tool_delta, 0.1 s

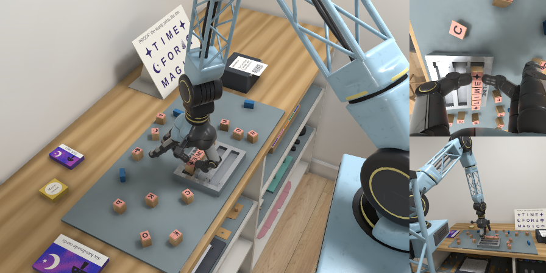R -35 939 919, -9 99 7, -87 -12 47, 18, tips 0 -23 158, 30 108 170, 0 18 160, -30 105 171. Base. Camera 996, 0 67 74, 100 0 0

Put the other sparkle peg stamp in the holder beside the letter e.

R499503504505500500485t500503499i500506495m500495498r500500500
